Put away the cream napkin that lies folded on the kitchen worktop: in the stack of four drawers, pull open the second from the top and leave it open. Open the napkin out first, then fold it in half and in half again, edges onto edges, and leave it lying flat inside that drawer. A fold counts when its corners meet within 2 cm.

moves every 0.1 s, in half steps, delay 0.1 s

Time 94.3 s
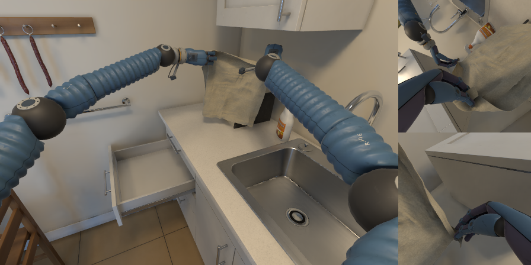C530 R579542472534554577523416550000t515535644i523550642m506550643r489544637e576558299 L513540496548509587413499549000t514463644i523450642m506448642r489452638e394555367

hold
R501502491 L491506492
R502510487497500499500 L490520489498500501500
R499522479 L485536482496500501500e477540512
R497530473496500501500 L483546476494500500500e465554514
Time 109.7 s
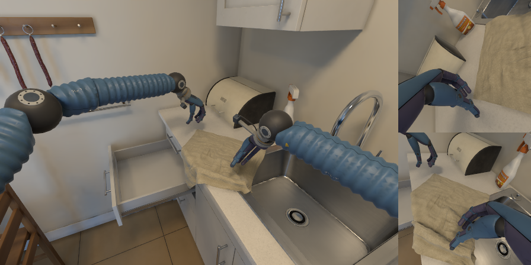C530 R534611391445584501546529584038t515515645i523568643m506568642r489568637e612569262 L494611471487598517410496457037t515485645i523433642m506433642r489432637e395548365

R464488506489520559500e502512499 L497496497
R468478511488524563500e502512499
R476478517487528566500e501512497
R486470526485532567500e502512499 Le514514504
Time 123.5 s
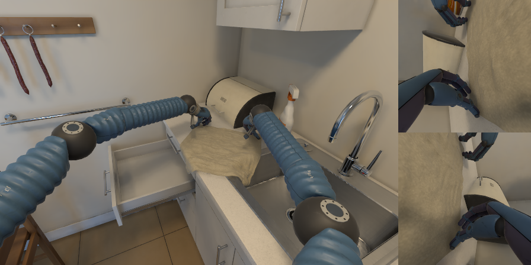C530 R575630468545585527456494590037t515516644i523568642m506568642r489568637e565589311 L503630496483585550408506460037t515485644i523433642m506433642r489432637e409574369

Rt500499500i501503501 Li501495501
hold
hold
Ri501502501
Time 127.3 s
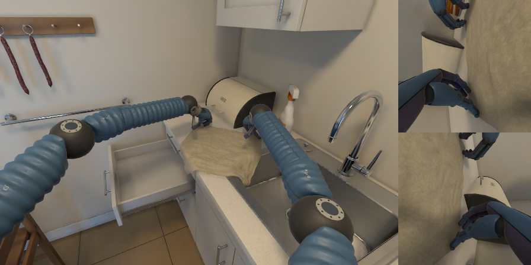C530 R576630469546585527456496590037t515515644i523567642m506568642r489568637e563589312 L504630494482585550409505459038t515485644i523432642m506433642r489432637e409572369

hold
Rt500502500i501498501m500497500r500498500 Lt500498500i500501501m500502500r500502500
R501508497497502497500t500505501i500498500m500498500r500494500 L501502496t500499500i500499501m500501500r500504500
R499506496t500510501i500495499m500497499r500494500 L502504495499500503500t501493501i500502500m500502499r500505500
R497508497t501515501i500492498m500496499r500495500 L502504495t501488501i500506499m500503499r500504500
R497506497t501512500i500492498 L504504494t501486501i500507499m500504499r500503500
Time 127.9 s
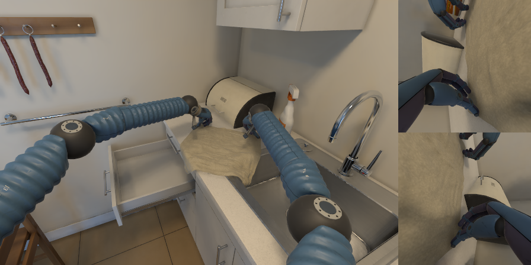C530 R576630469547584526457496590028t514522645i522565642m506565642r489563637e562589313 L504630494482585550409504459032t515481645i522433642m506434642r490436637e409573369

R497506497t501510500i500493499m500496499r500497500 L504504494t501489500m500504499r500502500
R497506497t502508499i500494499m500496499r500496500 L502504495t501491499i500506499m500505499r500504500
R497506497t502507500i500495500m500495500r500495500 L502504495t501492499i500505499m500505499r500505500
R497506497t502507499i500495500m500495500r500495500 Lt501493499i500506499m500505500r500505500
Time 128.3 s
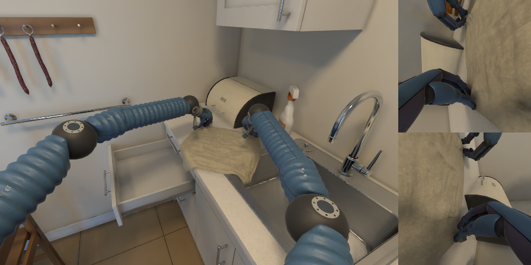C530 R575630469547584526457497590010t514533645i522556640m506559641r489558637e561589313 L505630494481585550409504459012t515468645i522441640m506440640r490440637e410573369

R497506497t502507499i500495500m500495500r500495500 L501504496t501493499i500506499m500505500r500506500
R497506497t502507499i500495499m500496499r500495500 L501504496t501493499i500506500m500505500r500505500
R497508497t501507499i500494499m500495499r500495500 L502504495t501493499i500506500m500506500r500506500
R497508497t501507499i500494500m500495500r500495500 L502506495t501493499i500506500m500505500r500505500
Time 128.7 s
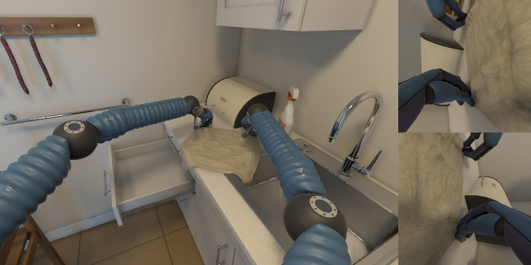C530 R574630470547584526457497590000t515539644i522551639m506554640r489552638e560589313 L506630493481585550409504459000t515462644i522446640m506447640r490447637e411573369

R495508498r500496500 L502506495t501492499i500506499m500505500r500505500
Rt501508499i500495500m500496500r500497500 L502508495t501490499i500507499m500504499
R497510497t501510499i500495499m500496499r500497500 L502508495498502501500m500504499r500503500
Rm500496499 Lt501489499
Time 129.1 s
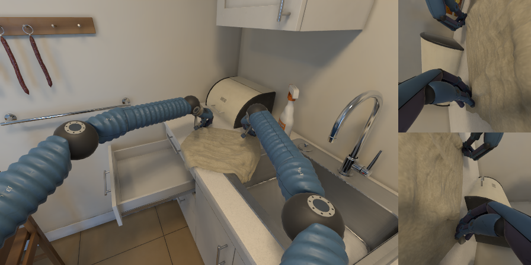C530 R574630470547584526457497590000t514537644i522548640m506551641r489547638e560589314 L506630493482585550409504459000t515464644i522449640m506451641r490453637e411573369

hold
Lt501488499i499506499
L502508493
hold
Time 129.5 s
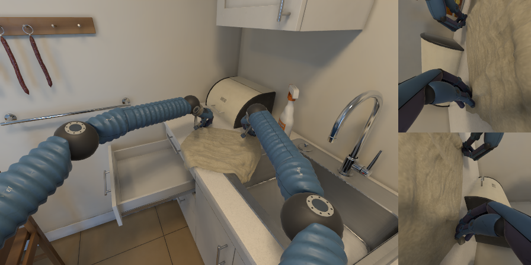C530 R574630470547584526457497590000t514537644i522547640m506550641r489545638e559589314 L506630493482585550409504460000t515464644i522450641m506451641r490454637e412574369

hold
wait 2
R498502494500500500500 L500498494500500500500
R497490492502500499500 L500488494502500499500
R496474489506500498500 L497470492506500498500m500503499
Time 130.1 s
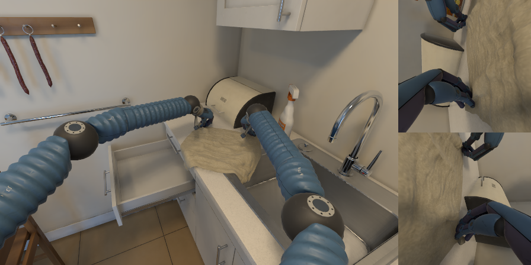C530 R573630470547584526457497590000t514537644i522547640m506550641r489545638e559589314 L507630493482585550409504460000t514464644i522450641m506451641r490454637e411573369

R497454486509500497500t501511499i499495499m500496499 L497452491509500497500t501490499i500505498
R497442484509500497500t501506499i499498500m500497499r500499500 L497442491511500496500t501494499i500503499m500502500
R495446487509500497500t501503499i500499500 L499448490509500497500t501496499i500502499m500501500e503484497
R497464491m499497499 L497464492506500498500m500502500r500501500e508492497
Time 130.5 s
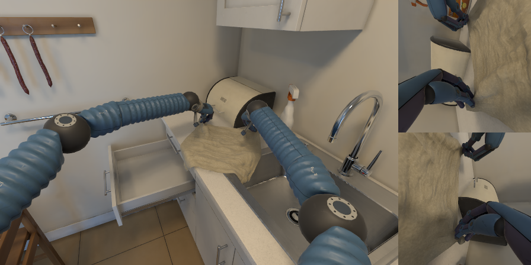C530 R573621469549581531457492590000t515538644i522547641m506550642r489545638e566586310 L507621492484582555409509460000t515464644i523450641m506451642r490454637e406567369

R500476494504500499500i500499500r500499500 L497474497504500499500t501494500i500503500
R498494494t501505500i499498500m500497500 L499494496502500499500r500502500
Rr500499500 Lm500503499
Ri500497499r500499500
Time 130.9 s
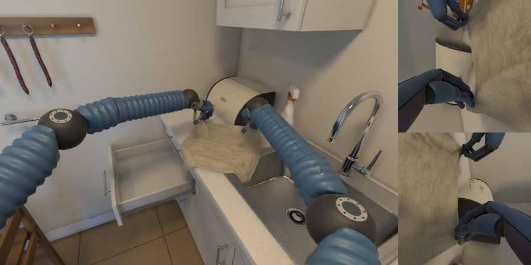C530 R573617468550580533457490590000t515537643i522547642m506549642r489544638e569584308 L506617493485580557409511460000t515464644i523450642m506451642r490456637e405564368

Ri500497499m500497499
hold
hold
L499500498
R499500496 L499500498
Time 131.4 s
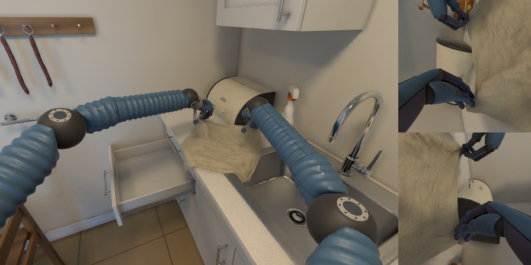C530 R573617468550580533457490590000t515536644i523547642m506549642r489543638e569583308 L506617492485580557409511460000t515464644i523450642m506452642r490456637e405563368

hold
L499498496
hold
hold
R497484492506500498500 L497484492504500499500
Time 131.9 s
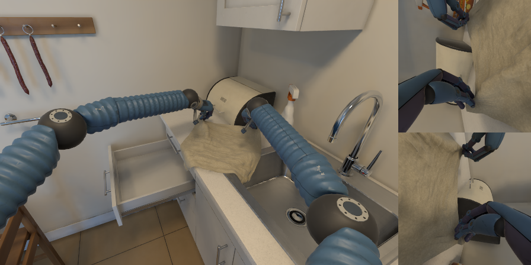C530 R573617468550580533457490590000t515536644i523547642m506549642r489543638e569583308 L506617493485580557409511460000t515464644i523450642m506452642r490456637e405564368

R496468489509500497500 L496470489509500497500
R495448480515500495500e524486483 L494448483515500495500
R492434477518500492500e527478480 L493436479519500494500
R492430475520500491500e528480478 L491428480520500491500
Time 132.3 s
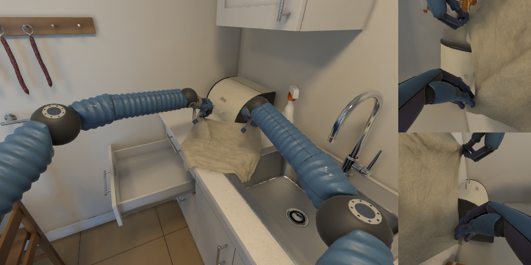C530 R572612467552577538456486589000t515536644i523547642m506549642r489543638e574581305 L506612492486577562409515461000t515464644i523450642m506452642r490456637e401558367

R490432478521498493500e525488481 L491432480520500491500
R495434480521500493500e523490480 L494436481521500493500
R494434481521500493500 L494432481521500493500
R494432481520500491500 L492432482520502491500
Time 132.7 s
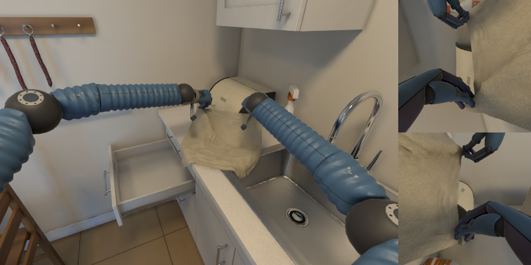C530 R571597463556567549455475586000t515536644i523547642m506549642r489543638e582576298 L505597489491567573410526464000t515464644i523450642m506452642r490456637e393548365

R492430482520500491500 L490432484520502491500
R492428484521500493500 L493432486519500494500t500493499i499504498e482506502
R494430483519500494500 L494430487517500494500t500494499i499503498e487502500
R499430484516500492500 L495430487517500494500e489502499
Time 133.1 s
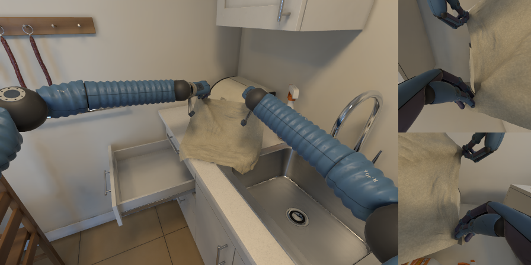C530 R570582460560555558453465581000t515536644i523547642m506549642r489543638e587574294 L503582486495557582412536469000t515464644i523450642m506452642r490456637e384547365

R497426486516500492500e501488497 L494428487517500494500i499503499e490504501
R494430487515500495500e497490499 L495428487517500494500e494504502
R494428489515500495500e498490501 L496426489514500493500e496502501
R496428489514500493500 L496428489514500493500e498502501
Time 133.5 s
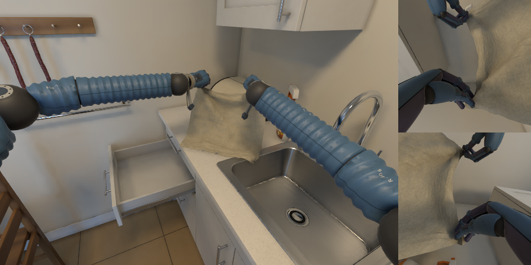C530 R569567458562545564452458577000t515536644i523547642m506549642r489543638e589571291 L503568484497546589414544474000t515464643i523450642m506452642r490456637e380546364

R498430488514500493500 L494430489515500495500e500500500
R499428490515500495500 L495430491515500495500
R499428490513500495500 L497426491515500495500
R497428491513500495500 L497428491513500495500
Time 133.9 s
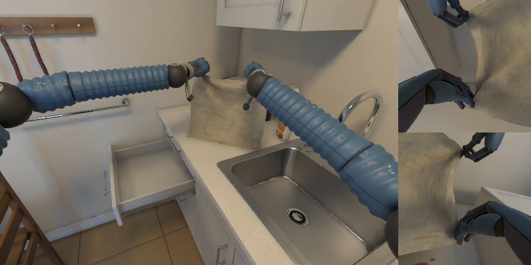C530 R569552457564536568450452572000t515536644i523547642m506549642r489543638e589568290 L502552483499537593416550479000t515464643i523450642m506452642r490456637e377544363

R497430491514500493500 L497430491513500495500
R497444492511500494500 L497444492511500496500e509502501
R498460494508500497500 L498462494509500497500e510506503
R499478496 L499480496
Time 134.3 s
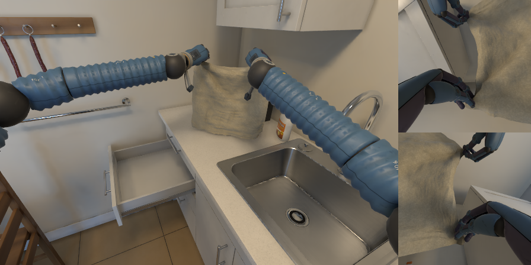C530 R568539455565527571448448568000t515536644i523547642m506549642r489543638e589566290 L501539482500529596418554484000t515464643i523450642m506452642r490456637e376543363

R499494498502500499500 L499492496
R499498498
hold
hold
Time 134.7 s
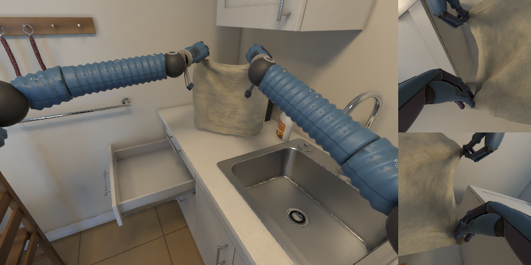C530 R568537455565526571448447567000t515536644i523547642m506549642r489543638e589566290 L501537481500527596418555485000t515464643i523450642m506452642r490456637e376542362

hold
R499494496
L499496498
R501494497
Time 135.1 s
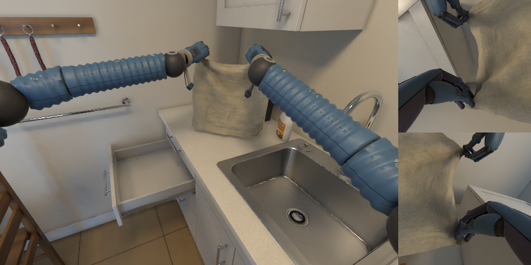C530 R568536455565526571448447567000t515536644i523547642m506549642r489543638e589566290 L501536481500527596418555485000t515464643i523450642m506452642r490456637e376542362

hold
hold
hold
hold
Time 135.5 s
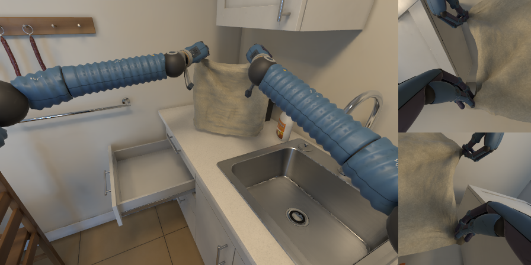C530 R569536455565526571448447567000t515536644i523547642m506549642r489543638e589566290 L501536481500527596418555485000t515464643i523450642m506452642r490456637e376542362

hold
hold
hold
hold
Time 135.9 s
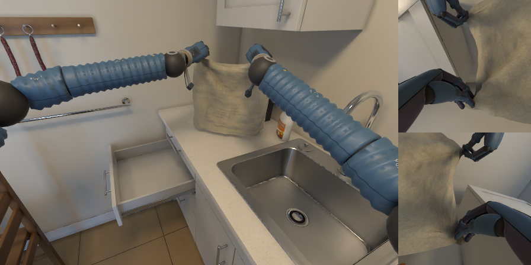C530 R569536455565526571448447567000t515536644i523547642m506549642r489543638e589566290 L501536481500527596418555485000t515464643i523450642m506452642r490456637e376542362

hold
hold
hold
hold
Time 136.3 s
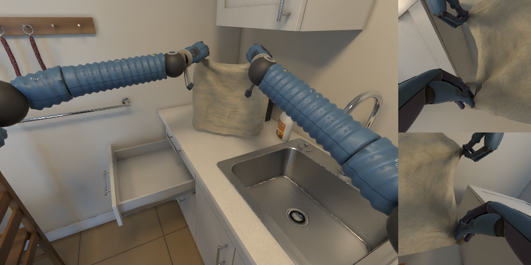C530 R569536455565526571448447567000t515536644i523547642m506549642r489543638e589566290 L501536481500527596418555485000t515464643i523450642m506452642r490456637e376542362

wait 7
R503496509 L504494511
R511496526e472498524 L509494526
R520496546e457496536 L518496547
R524496557e446498546 L521496561
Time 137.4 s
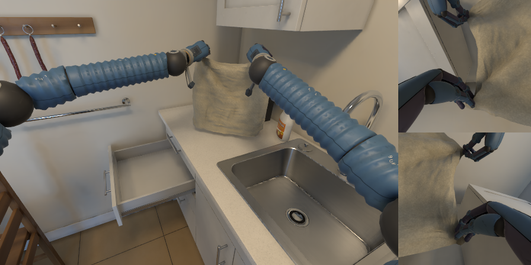C530 R570536459565526571448447567000t515536644i523547642m506549642r489543638e587565292 L503536485500527596418555485000t515464643i523450642m506452642r490456637e379543363

R525500559t500506500e439500551 L521498562
R523496554t500508499i499497498e438496547 L519494555t501492499i499504498
R519498542t501509499i499496498m500496498 L514500542t501491499i499505498m499504498
R515502531t501511499i499495498 L511502532t501489499i499506498
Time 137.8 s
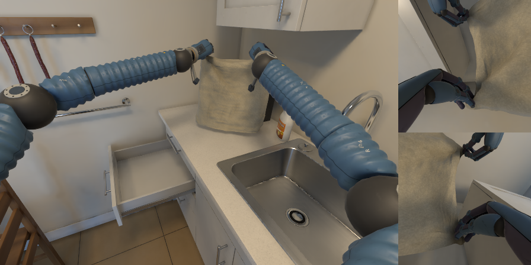C530 R575536472565526571448447567000t515537644i523547642m506549642r489543638e577563300 L507537499500527596418555485000t515464643i523450642m506452642r490456637e392545364

R508500518t501509499i499496498 L506498519499500498500t501494500i500504499m500503499
R503506503t500505499i499498499m499497499 L501506504
R497514486 L495512487
R492518475 L489518474
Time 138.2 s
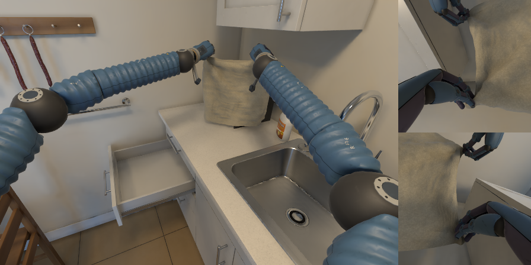C530 R577538476565526571448447567000t515537643i523547642m506549642r489543638e572564303 L508538502500527596418555484000t515465644i524451642m506452643r490456637e399548364

R487522462t501506500m500497499r500499500 L485522463e464512506
R482524453499500503500i500497499 L481524456498500501500e460506505
R482524449495498504500 L481522450496502501500
R481528450493498504500 L482528447492502503500t500492499
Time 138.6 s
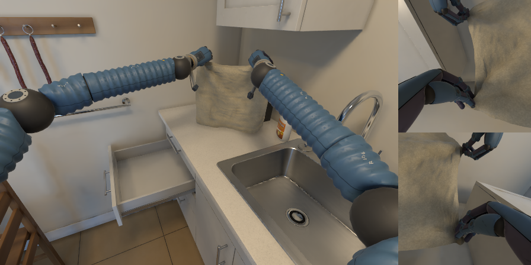C530 R574544468565527571448447567000t515537644i523547642m506549643r489542638e580569298 L505544495500528596418555484000t515465644i524451642m506452643r490456637e389549365

R481528451491500505500t500507499i499497499 L481530451488502502500
R483530455488500508500t501508499i499496498m500496498 L483530455484504503500t500491499i498504498
R486530458485498512500t501510499e519494483 L482530460482506504500t501489499i498505498m499504498
R487530462483498512500t501511499i498495498e515486482 L483528463480506505500t501488499i498506498e485466486
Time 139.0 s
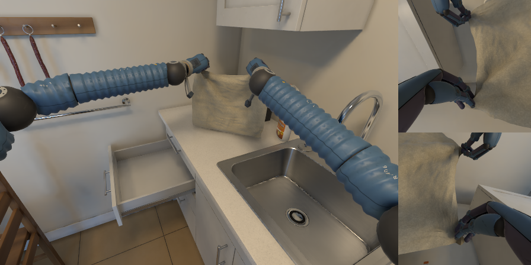C530 R571551458563535570450450570000t515537643i523546642m506549642r489542638e588571292 L502551485502536593416552482000t515464643i523451642m506452643r490456637e378547364

R490530465481498513500t501513499i498495498m500495498 L487530468477506506500t501486499e496456482
R490524470480498515500t501514498i498494497 L490522470475506507500t501488499m500504498e504452482
R492532471478498516500 L488534470473506507500t502487499i499506497
R492530475478498516500t501509499i499496498m500495498 L488530477470506506500t502488499
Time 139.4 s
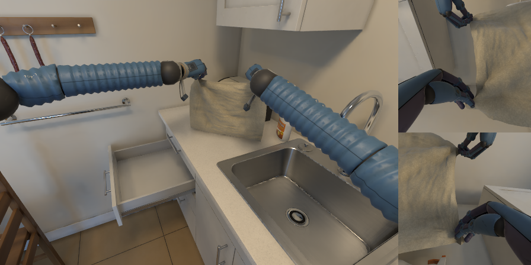C530 R568559451557550565454455576000t515537643i522546641m506549643r489542638e592567287 L499559478504551586413545478000t514464644i522451642m506452642r490456637e373538360

R492526475476498517500t501511499i499495498 L488526479470506506500t502487498e516466484
R492526475476496517500t501512499 L490524476470508506500t502485498i499507497m500505498e511486494
R492524475476496517500t501514498i499494497m500494497 L490526476470508506500t501488499i499506498m500504498
R492522477476498517500t501512499i499495498m500495498 L490522476472508505500t501486498i499507497r500501500
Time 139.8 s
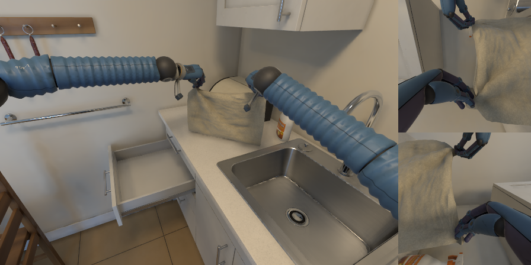C530 R566567446549567556457463582000t515537643i523546642m506549643r489542638e594565285 L497567473506568573410536474000t514464643i523451642m506452643r490456637e373531357

R492522477476498517500t501513499i498494498 L492524475473508507500t501487499i499506498
R492522477478498516500t501509499i499496499 L490526476471508508500t501492499i499504498m500503498
R492520477478498516500t500505499i499498499m499496498 L490522478470506506500t501493500i499503499
R492520475478498516500 L488520479472506505500m500503499
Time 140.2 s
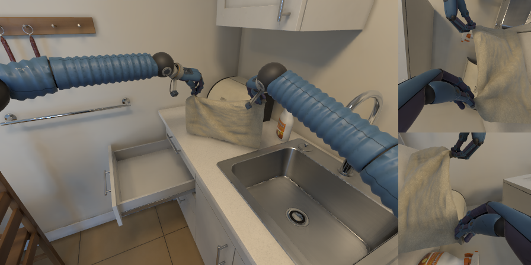C530 R564573441540580544459472587000t515537643i523546642m506549643r489542638e594564285 L495573468505582558407525473000t514464643i523451642m506452642r490457637e372533358

R492518475476498517500 L490518476472508505500e515534518
R494518477476498517500e488504515 L490518476472508505500e517522511
R494518477478496516500i500497499 L492518475472508505500t501493499e524534519
R494516477478498516500 L492518477473508507500
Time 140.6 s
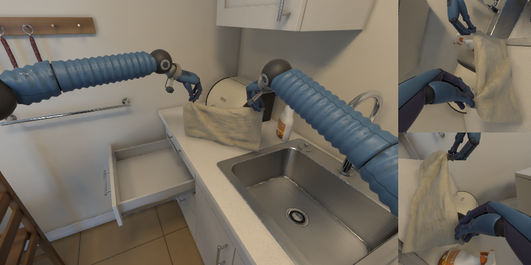C530 R562578436529591530460482590000t514537643i523547642m506549643r489542638e593565286 L493578463505592540405516473000t514464644i523450642m506452643r490457637e372538360

R494522477478498516500 L490522478473508507500
R493516479478498516500t501506500 L493514479473506507500
R494516477478498516500 L490516478473506507500
R492514477477498514500 L492516477473506507500
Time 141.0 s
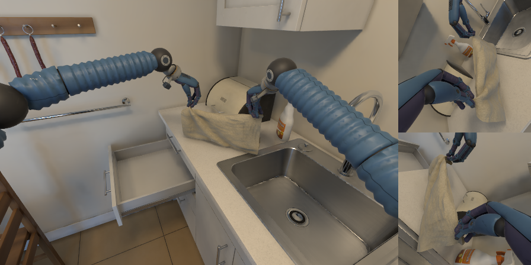C530 R560584431517597516460492591000t514537643i523546642m506549643r489542638e592567287 L491583458501598521403506476000t514464643i523450642m506452643r490457637e374544363

R495512480483498512500 L492512482479506505500
R495506487488498508500 L495506487486504503500
hold
L499496496498500501500
